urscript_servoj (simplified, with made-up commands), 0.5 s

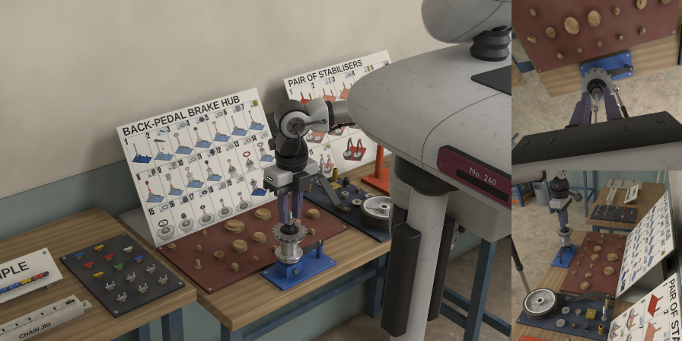R joints 64 101 -88 130 -80 85 62, 606 10 151, 0 0 -100, 6 -100 0, 24. Torso joints 657. Camera -442 791 948, 74 -49 -47, -55 -84 1
servoj([1.1186, 1.7697, -1.5291, 2.2646, -1.3881, 1.4774, 1.0830])
rq_move(199)
set_torso([0.657])

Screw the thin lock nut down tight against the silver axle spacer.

servoj([1.1136, 1.6935, -1.4967, 2.2660, -1.4285, 1.5512, 0.0067])
